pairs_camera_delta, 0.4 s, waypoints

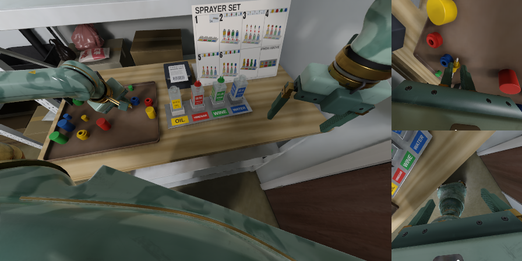R 243 -25 310, 0 51 86, 95 27 -16, 110. L -286 -108 528, 2 6 100, -69 72 -3, 19. Base. Head 18 60. Camera 457, 0 -50 -87

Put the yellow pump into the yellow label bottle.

R: position x=+0 y=+0 z=+0 | L: position x=+0 y=+1 z=+30 rotation rx=+0.1 ry=+0.0 rz=-0.2 | base forward=+0 left=+0 turn_left=+0.0
